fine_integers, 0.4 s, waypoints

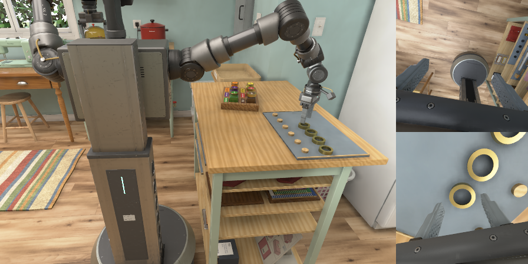R 96 -786 896, 0 0 -100, -71 70 0, 64. L 535 236 1181, 0 0 -100, 0 -100 0, 110. Base. Camera -893 -234 1390, 87 -5 -49, -6 -100 1
9571,-78622,89566,-12157,28941,-32,6437,53546,23574,118118,31414,-3,-9,11000,0,0,0

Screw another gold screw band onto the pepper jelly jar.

9474,-78644,86444,-12143,28946,-19,6438,53552,23555,118118,31413,-3,-7,11000,-1,8,-4
